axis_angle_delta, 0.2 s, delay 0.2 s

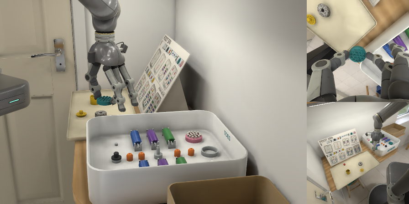R 351 298 155, -4 0 -100, 100 -3 -4, 45, tips 0 -36 176, 30 94 177, 0 32 178, -30 95 176. Base. Camera 1129 -534 539, -55 77 -34, 81 58 0

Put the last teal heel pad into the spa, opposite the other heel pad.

position: 8.3 -5.9 -2.8; rotation: -0.03 -0.01 -1.00 6.1; gripper: 3.0; thumb: 0.0 1.2 -0.3; index: 0.0 0.0 0.0; middle: 0.0 -1.8 -0.5; ring: 0.0 0.0 0.0
base: 0.0 0.0 0.0
